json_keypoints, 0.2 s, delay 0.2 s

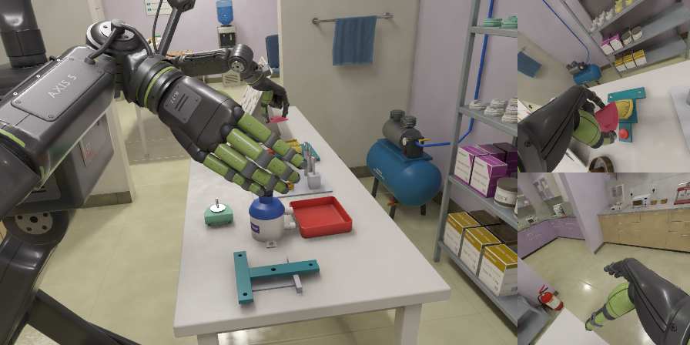R 418 -344 328, 73 18 -66, 24 -97 0, 96, tips 15 -12 123, 21 106 124, 4 106 125, -13 107 122, -28 104 102. L 540 419 146, 0 0 -100, -89 -45 0, 33, tips 15 -14 125, 15 -80 125, 6 -45 64, -10 -42 57, -22 -41 52. Base. Camera 355 -784 497, 9 91 -41, 99 -13 -6
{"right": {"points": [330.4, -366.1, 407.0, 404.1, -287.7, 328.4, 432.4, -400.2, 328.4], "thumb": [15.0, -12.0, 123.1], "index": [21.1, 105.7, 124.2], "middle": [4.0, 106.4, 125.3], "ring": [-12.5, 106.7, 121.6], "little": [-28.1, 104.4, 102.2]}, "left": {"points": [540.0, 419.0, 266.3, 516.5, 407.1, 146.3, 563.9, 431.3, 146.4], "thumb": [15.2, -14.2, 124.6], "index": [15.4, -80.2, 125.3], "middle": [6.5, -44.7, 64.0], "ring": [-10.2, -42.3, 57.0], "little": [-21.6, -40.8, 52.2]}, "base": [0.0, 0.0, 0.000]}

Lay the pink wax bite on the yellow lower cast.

{"right": {"points": [330.3, -366.2, 406.9, 404.1, -287.7, 328.4, 432.4, -400.2, 328.3], "thumb": [14.9, -12.0, 123.1], "index": [21.1, 105.6, 124.2], "ring": [-12.6, 106.7, 121.6]}, "left": {"points": [576.6, 431.2, 242.1, 559.9, 428.3, 121.9, 597.1, 434.4, 122.4], "thumb": [14.9, -21.2, 123.5], "index": [15.7, -73.2, 124.2], "middle": [6.5, -44.5, 64.5], "ring": [-10.3, -42.6, 56.7], "little": [-21.1, -40.4, 53.0]}, "base": [0.0, -0.1, 0.000]}
